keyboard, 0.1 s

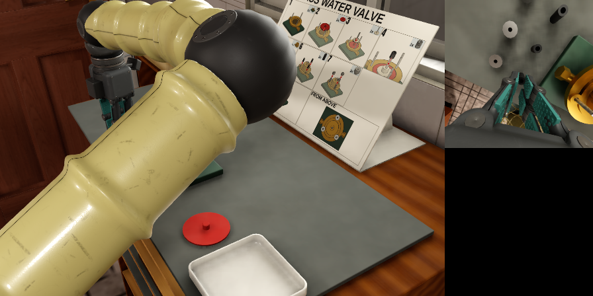R -241 471 836, 0 100 0, 68 0 -73, 13. Camera 1405, -2 53 85, 100 5 0

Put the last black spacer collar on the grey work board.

> d1 f4 x12
